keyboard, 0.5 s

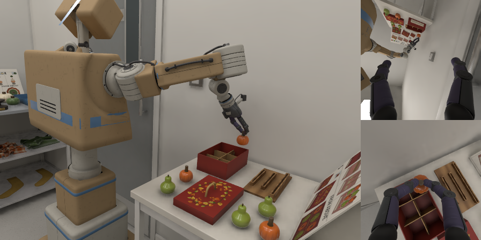R 285 289 980, 55 81 21, 39 -3 -92, 7, tips 0 -12 146, 0 12 146. L -357 84 1321, 84 35 -41, 34 26 91, 126, tips 0 75 146, 0 -74 147. Base. Camera 450, 1 25 97, 100 -5 0

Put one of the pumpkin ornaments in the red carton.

R> a9 w6 q1 x7
